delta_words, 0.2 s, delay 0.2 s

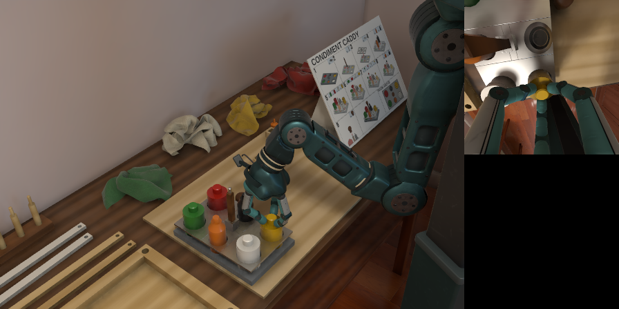R 51 782 833, 9 100 5, 98 -9 18, 22, tips 0 -19 151, 17 10 152, -17 10 152. Base. Camera 887, -3 59 81, 100 5 0

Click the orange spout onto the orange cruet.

R right 1 up 27 away 23 tipaway 1 cw 1 tipright 1 open 21t500489501i509505500m490506500 B500500500
